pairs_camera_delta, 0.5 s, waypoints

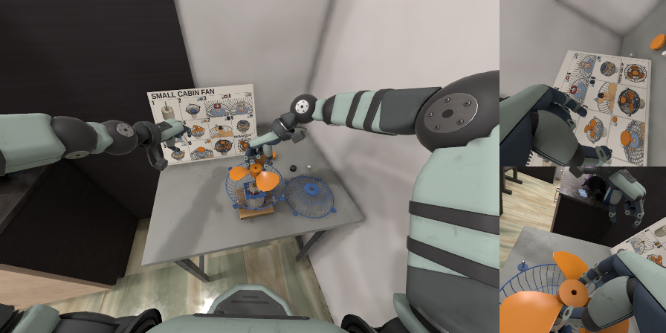R 18 3 489, -12 91 40, -96 -21 19, 18, tips 12 18 104, 13 59 105, 5 38 52, -8 36 47. L -214 -80 535, -1 30 96, -52 81 -25, 31, tips 13 -9 104, 13 -68 105, 5 -37 62, -8 -34 56. Base. Camera 560, 0 -66 -75

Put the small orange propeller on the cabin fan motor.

R: position x=-5 y=+10 z=+0 rotation rx=+0.2 ry=-0.1 rz=+0.0 grip=-15 thumb thumb_x=+2 thumb_y=+18 thumb_z=-5 index index_x=+2 index_y=-17 index_z=-5 middle middle_x=+0 middle_y=+0 middle_z=+0 ring ring_x=+0 ring_y=+0 ring_z=+0 | L: position x=+0 y=+0 z=+0 grip=+1 thumb thumb_x=-1 thumb_y=+1 thumb_z=+0 index index_x=+0 index_y=+0 index_z=+0 middle middle_x=+0 middle_y=+0 middle_z=+0 ring ring_x=+0 ring_y=+0 ring_z=+0
